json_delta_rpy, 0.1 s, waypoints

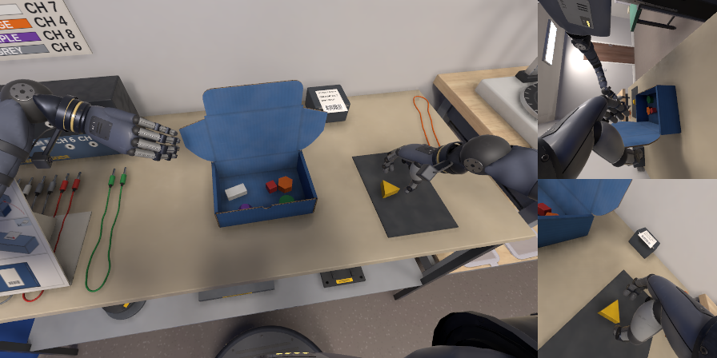R 469 -407 65, 0 0 -100, 97 23 0, 58, tips 14 10 124, 24 83 126, 6 83 126, -10 40 66, -21 39 59. L 546 160 199, 39 -60 -69, 74 65 -15, 65, tips 15 -7 124, 21 -87 126, 4 -87 126, -13 -87 122, -28 -89 109. Camera 122 -11 616, 58 -9 -81, -15 -99 0

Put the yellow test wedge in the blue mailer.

{"right": {"position": {"x": 2.5, "y": 9.5, "z": -35.6}, "rotation": {"roll": 0.0, "pitch": 0.4, "yaw": 1.6}, "thumb": {"thumb_x": 0.1, "thumb_y": 0.1, "thumb_z": 0.0}, "index": {"index_x": 0.0, "index_y": 0.2, "index_z": 0.0}, "middle": {"middle_x": 0.0, "middle_y": -0.2, "middle_z": 0.0}, "ring": {"ring_x": 0.4, "ring_y": 0.0, "ring_z": -0.4}, "little": {"little_x": 0.4, "little_y": 0.0, "little_z": -0.1}}, "left": {"position": {"x": -0.2, "y": -0.5, "z": -0.4}, "rotation": {"roll": 0.1, "pitch": 0.3, "yaw": 0.4}, "thumb": {"thumb_x": 0.0, "thumb_y": 0.0, "thumb_z": 0.9}, "index": {"index_x": 0.0, "index_y": -0.2, "index_z": 0.0}, "middle": {"middle_x": 0.0, "middle_y": 0.7, "middle_z": -0.9}, "ring": {"ring_x": -0.2, "ring_y": 0.3, "ring_z": -0.4}, "little": {"little_x": -0.1, "little_y": 0.0, "little_z": 0.0}}}
